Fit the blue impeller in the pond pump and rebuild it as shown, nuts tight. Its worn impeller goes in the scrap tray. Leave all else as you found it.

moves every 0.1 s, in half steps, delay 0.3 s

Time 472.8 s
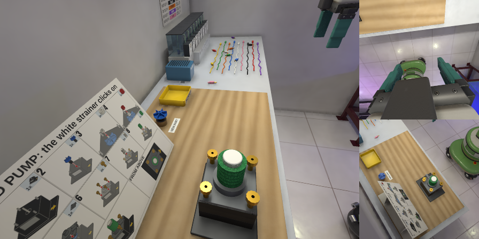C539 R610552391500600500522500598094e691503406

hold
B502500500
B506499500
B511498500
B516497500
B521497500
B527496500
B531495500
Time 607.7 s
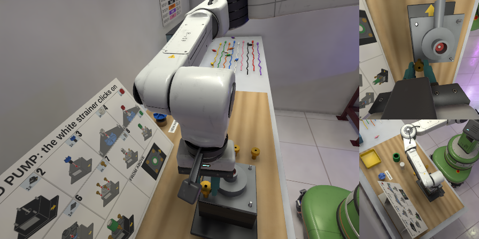C539 R510593300500600500600500504025e533518378

R500500500501384498500
R500500500500386500500
R500500500500386500500
R500500500500384500500
R500500500500384500500
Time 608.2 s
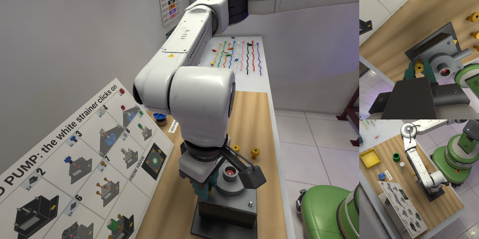C539 R510593300500600500547500588025e533516377

R500500500500394500500
R500500500500432500500
hold
R500500500500494500500
hold
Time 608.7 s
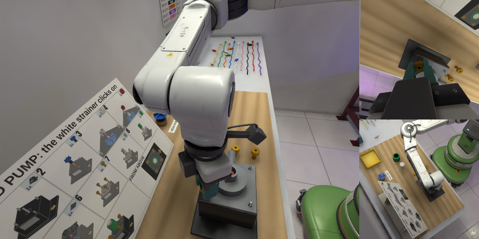C539 R510593300500600500453500588025e532513377

hold
R500500500500502500510
R500500500500502500508
hold
hold
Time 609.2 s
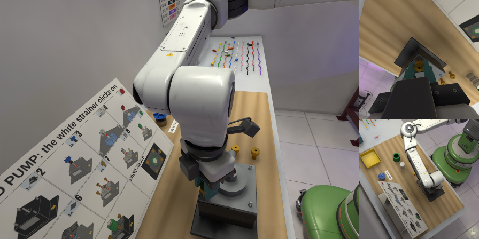C539 R510593300500600500448500585025e532513377

hold
hold
R500498500500524500500e501506503
R500498500500568500500
R500500500500602500500
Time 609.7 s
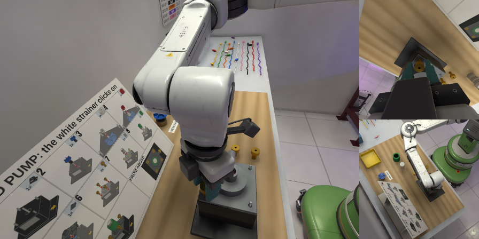C539 R510593300500600500448500586033e532513377

R500498500500614500500
R500498500500614500500e502512501
R500500500500614500500
R503500499500616500500
R500500500500616500500
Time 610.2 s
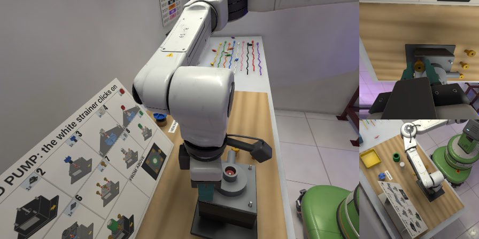C539 R510593300500600500519500598033e532514377

R500498500500614500500
R500500500500614500500e504520501
R502500501500614500500
R502500501500616500500
R500498500502616501500
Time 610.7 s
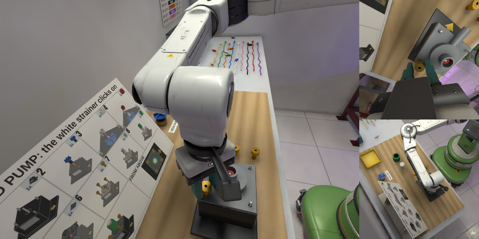C539 R510593300500600500597500523033e533518378

R501500498500614500500
R500500500500614500500
R499500502500614500500
R500498500502616501500e504520501
R500500500500616500500
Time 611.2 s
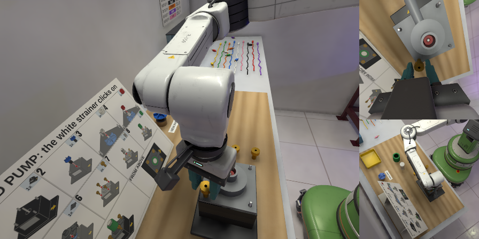C539 R510593300500600500569500428033e534522378

R500500500500614500500
R500498500500614500500
R503500499502614501500
R502500501502614501500
R501498498500614500500e507528498
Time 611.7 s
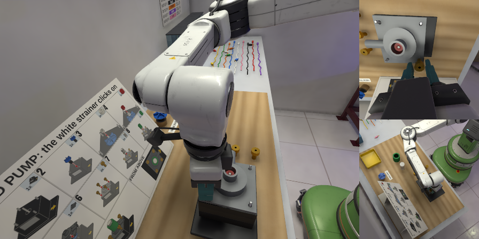C539 R510593300500600500472500404033e535527379

R500498500500616500500
R500500500500590500500
R500500500500546500500
hold
hold
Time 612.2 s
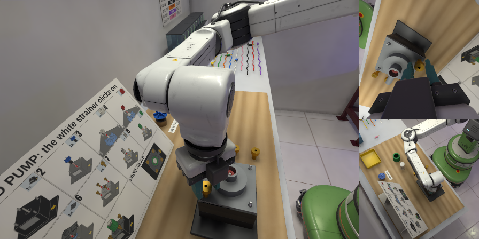C539 R510593300500600500405500469033e537533378

R500500500500500500479
hold
hold
hold
hold
hold
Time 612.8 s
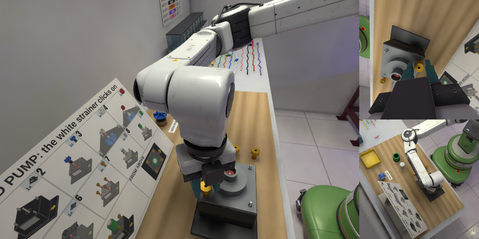C539 R510593300500600500403500475029e537533378

R500498500500474500500
R500498500500430500500
R500498500500398500500
R500498500500386500500
R500498500500386500500
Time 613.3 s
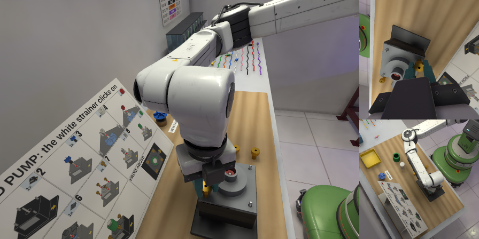C539 R510593300501600500407500463024e537532378

R500498500499386502500
R500498500499384502500
R500498500500384500500
R500498500500386500500e497490497
R500498500500386500500
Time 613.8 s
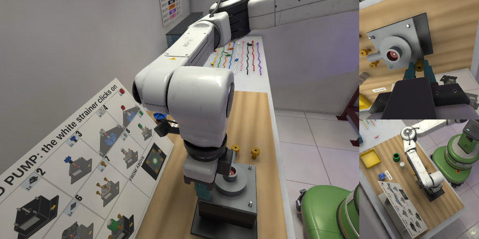C539 R510593300500600500473500404024e535527378

R500498500500384500500
R500498500500384500500
R500496500500386500500
R500496500500386500500
R500494500500386500500
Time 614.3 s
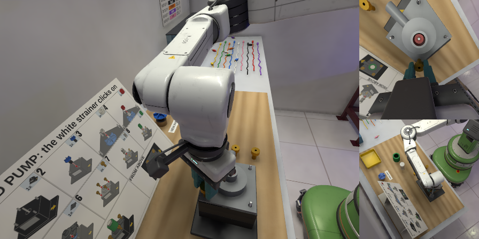C539 R510593300500600500577500436024e534521378

R500494500500384500500
R500492500500384500500
R500492500500386500500e499490502
R500492500500386500500
R500492500500384500500
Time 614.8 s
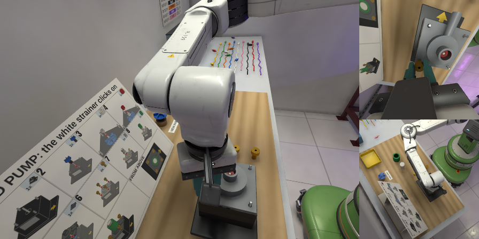C539 R510593300500600500594500534024e533517378

R500492500500410500500
R500492500500454500500
hold
hold
hold
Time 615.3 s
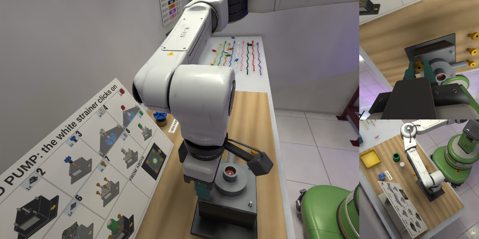C539 R510592300500600500534500594024e533515377

hold
hold
R502502501
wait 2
R500498500
hold
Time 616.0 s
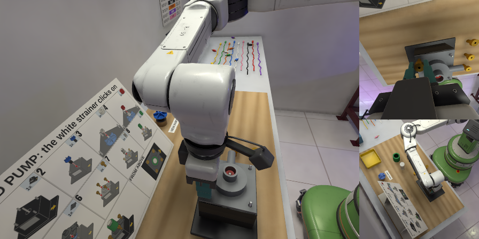C539 R510592300500600500529500596024e533515377

hold
R500484500
R501472504
R499468525
R501474551
R501486581
R500502602
